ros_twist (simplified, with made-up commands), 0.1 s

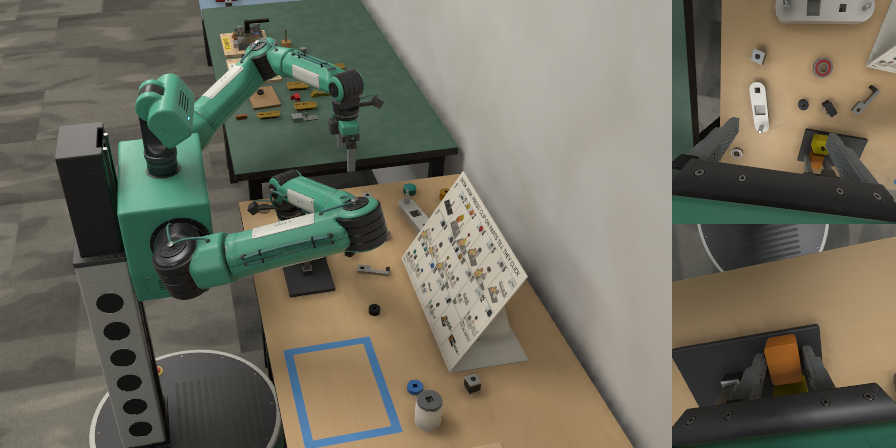R 349 25 37, 0 1 -100, 0 100 1, 46. L 533 158 229, 0 0 -100, 0 -100 0, 110. Base. Camera 131 -1579 1325, 17 78 -60, 98 -22 -1

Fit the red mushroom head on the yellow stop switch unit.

right_twist: {linear: {x: -0.003, y: 0.000, z: 0.104}, angular: {x: 0.00, y: 0.00, z: 0.00}}
right_gripper: {position: 0.046}
left_twist: {linear: {x: 0.000, y: 0.000, z: 0.000}, angular: {x: 0.00, y: 0.00, z: 0.00}}
left_gripper: {position: 0.110}
cmd_vel: {linear: {x: 0.000, y: 0.000}, angular: {z: 0.00}}
